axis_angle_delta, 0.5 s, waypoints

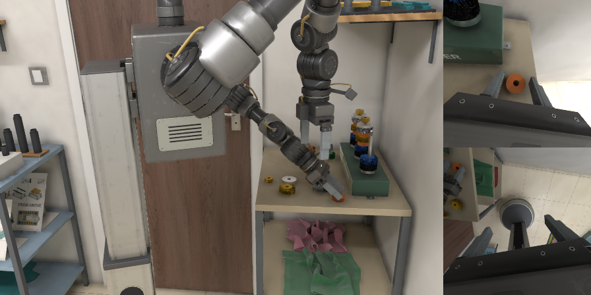R 377 -88 298, 0 0 -100, 0 -100 0, 110. L 578 142 29, 63 -40 -67, -54 -84 0, 53. Base. Camera -36 -998 670, 18 92 -35, 98 -20 -4

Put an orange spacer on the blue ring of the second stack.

right position: 0.0 0.0 0.1
left position: -0.1 0.0 -1.0; rotation: 0.31 -0.82 0.47 0.1; gripper: 3.1
base: 0.0 0.0 0.0
